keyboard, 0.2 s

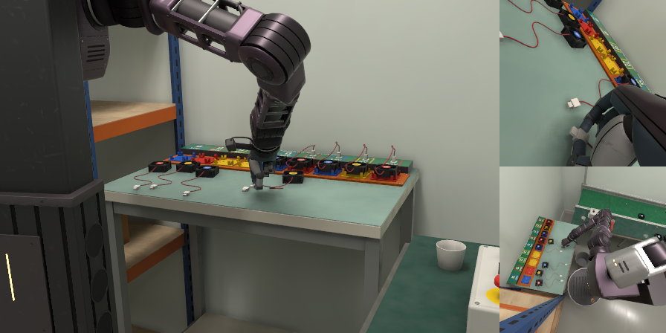R 5 358 1171, 0 100 4, -13 -4 99, 4, tips 14 27 90, 15 49 91, 5 38 52, -9 36 47, -19 35 42. Base. Camera 379, -1 25 97, 100 3 0

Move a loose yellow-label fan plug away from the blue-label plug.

> d1 f1 s3 q6 x4
